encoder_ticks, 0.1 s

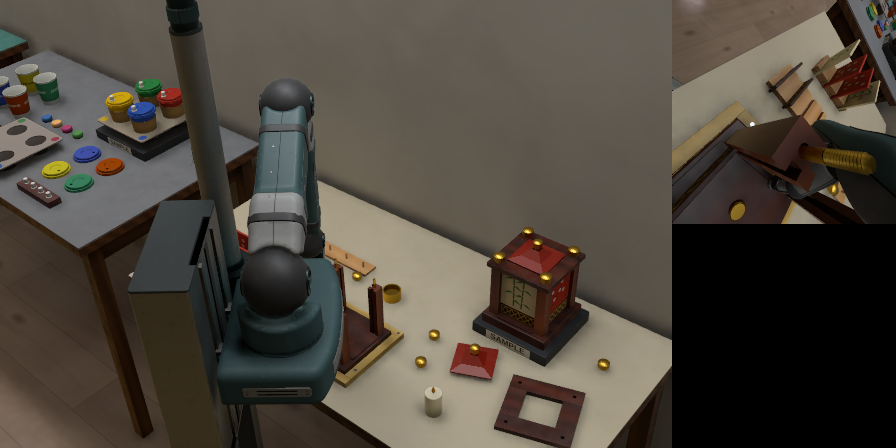R joints -89 56 121 -13 -51, 83 395 51, 47 -14 -87, -61 66 -43, 5, tips 15 34 125, 24 54 126, 6 55 126. Torso joints 753. Base. Camera 270 -1059 1361, -8 81 -59, 100 5 -7
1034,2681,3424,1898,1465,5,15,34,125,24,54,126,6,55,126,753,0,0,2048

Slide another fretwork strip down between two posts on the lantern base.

1036,2681,3423,1899,1463,10,15,31,125,24,58,126,6,59,126,753,0,0,2048
